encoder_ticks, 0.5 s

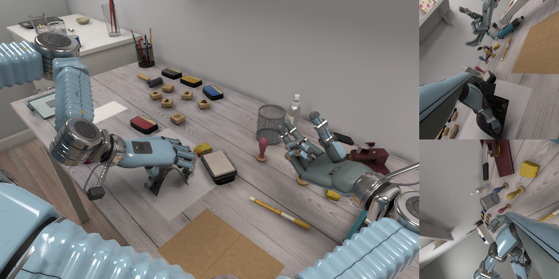R joints 30 57 14 57 135 -90 78, 566 -371 963, 7 72 69, 52 56 -64, 108, tips 16 23 126, 26 155 127, 7 155 127, -9 63 72, -20 61 63. L joints 94 23 -92 127 26 -93 88, 429 -122 790, 14 22 -96, -84 55 1, 77, tips 16 -40 127, 25 -131 128, 6 -136 127, -11 -128 122, -27 -131 106. Torso joints 266. Camera 99 -498 1268, 64 48 -60, 58 -81 -3
2389,2698,2204,2702,3584,1022,2933,108,16,23,126,26,155,127,7,155,127,-9,63,72,-20,61,63,3120,2314,1004,3489,2345,988,3053,77,16,-40,127,25,-131,128,6,-136,127,-11,-128,122,-27,-131,106,266

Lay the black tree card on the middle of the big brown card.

2389,2699,2205,2704,3584,1022,2934,108,17,23,126,26,154,127,7,156,127,-10,63,72,-20,61,63,3157,2258,998,3432,2332,1180,2923,76,16,-39,127,25,-130,128,6,-136,127,-11,-128,122,-27,-131,106,265
